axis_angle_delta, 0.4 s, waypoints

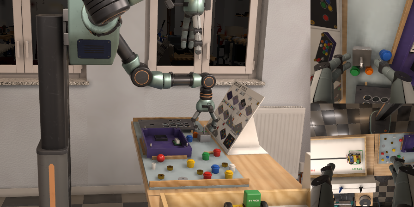R 330 -400 534, 0 0 -100, 0 100 0, 126, tips 0 -75 146, 12 74 147, -12 74 147. L 560 297 72, 0 0 -100, -100 -5 0, 54, tips 0 37 146, 12 -35 147, -12 -34 147. Base. Camera 69 -1576 649, 13 96 -23, 99 -13 2

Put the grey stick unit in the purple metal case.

right position: 0.0 0.0 0.0
left position: 0.0 -0.1 -2.6; rotation: 0.15 -0.99 -0.01 0.2; gripper: 3.0; thumb: 0.0 -1.5 -0.3; index: 0.0 1.2 -0.2; middle: 0.0 1.1 -0.2
base: 0.0 0.0 0.0
